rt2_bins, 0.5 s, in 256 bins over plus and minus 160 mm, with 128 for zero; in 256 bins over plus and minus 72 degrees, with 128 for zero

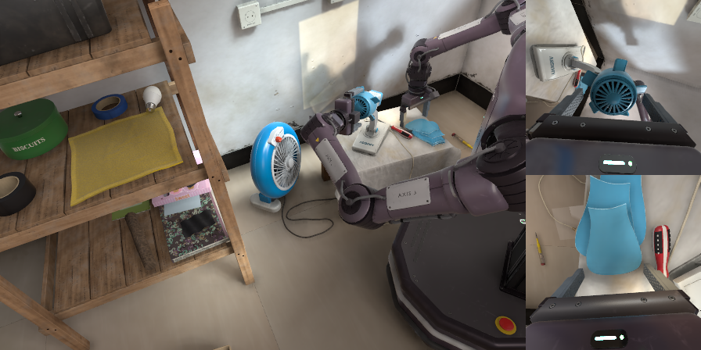R 358 -496 323, -9 7 -99, 49 87 2, 110. L 494 -205 540, -13 -95 -28, 14 -30 94, 110. Base. Camera 166 764 1285, 44 -54 -71, -84 -52 -13

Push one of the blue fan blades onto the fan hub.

0 128 130 124 128 128 128 1 128 128 128 128 128 128 0 128 128 128
